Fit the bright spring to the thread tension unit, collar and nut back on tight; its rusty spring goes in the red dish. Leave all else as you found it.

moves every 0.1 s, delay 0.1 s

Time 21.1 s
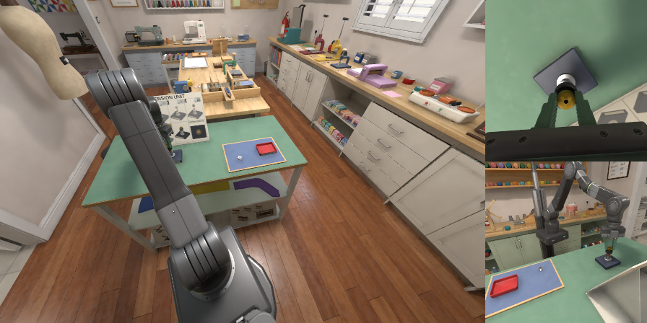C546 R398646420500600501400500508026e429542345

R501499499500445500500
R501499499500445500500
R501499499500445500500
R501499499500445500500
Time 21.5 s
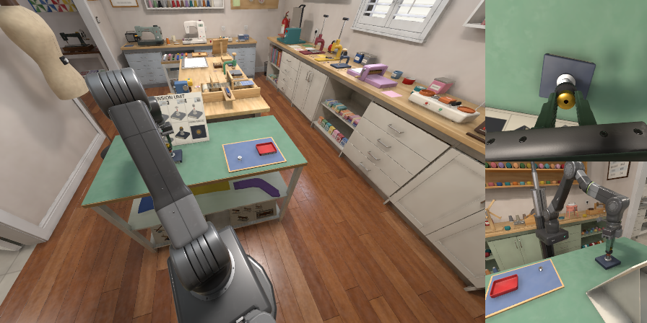C546 R398646420499600500426500433026e430542345

R500499499500444500500
R500499499500444500500
R501499499500445500500
R501499499500445500500
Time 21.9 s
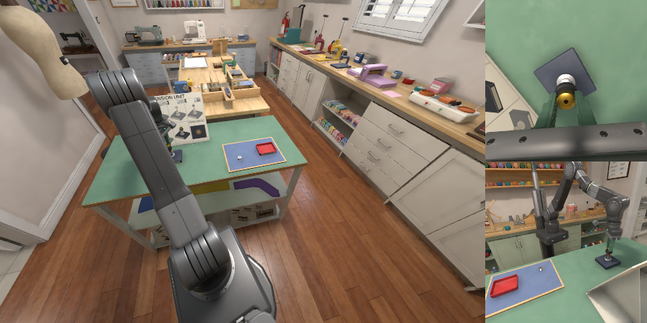C546 R398646420499600500499500400026e429542345

R501499499500445500500
R501499499500445500500
R501499499500445500500
R501499499500445500500
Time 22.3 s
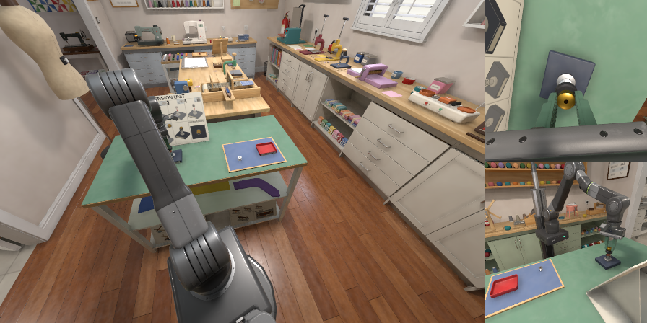C546 R398646420500600499572500431026e429542346

R501499499500445500500
R501499499500444500500
R501499499500444500500
R501499499500449500500
